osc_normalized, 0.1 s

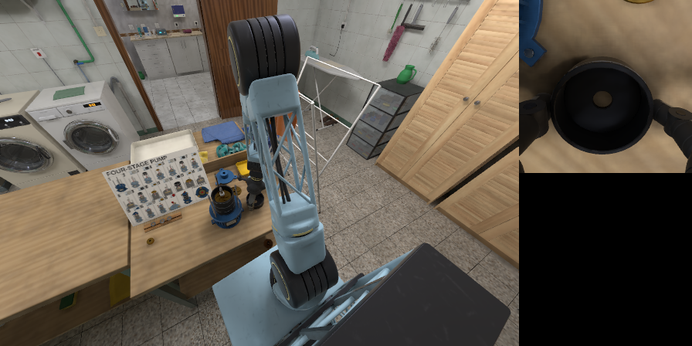R 492 -102 833, 4 4 -100, 63 -78 -1, 94, tips 0 -63 176, 30 113 166, 0 54 178, -30 113 166. Base. Camera 8 162 1632, 58 -35 -73, -51 -86 0

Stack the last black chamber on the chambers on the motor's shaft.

[0.000, -0.001, 0.087, 0.000, 0.000, 0.000, -0.04, 0.000, 0.000, 0.000, 0.000, -0.015, 0.008, 0.000, 0.000, 0.000, 0.000, -0.015, 0.008, 0.000, 0.000, 0.000]
